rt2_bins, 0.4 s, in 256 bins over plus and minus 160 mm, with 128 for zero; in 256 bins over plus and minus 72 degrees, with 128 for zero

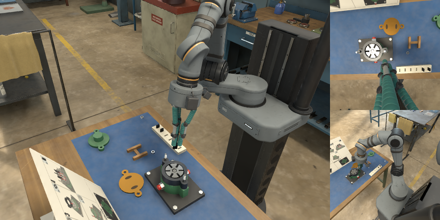R 476 69 999, 22 12 -97, 64 -77 5, 7. Base. Camera 863 566 1580, -46 -67 -59, -83 55 2

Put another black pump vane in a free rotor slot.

0 144 172 119 119 147 113 255 128 128 128
